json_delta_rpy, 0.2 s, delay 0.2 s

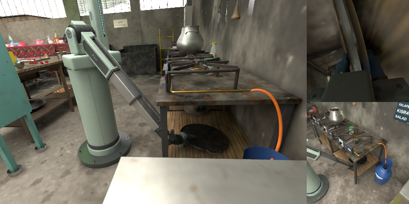R 675 413 254, 17 91 -39, -8 -38 -92, 41. Camera 1225 -344 954, -73 56 -39, 63 77 -6

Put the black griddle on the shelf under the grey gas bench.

{"arm": {"position": {"x": -5.9, "y": -20.2, "z": -0.5}, "rotation": {"roll": -4.3, "pitch": 0.9, "yaw": -2.0}, "grip": 0.43}}
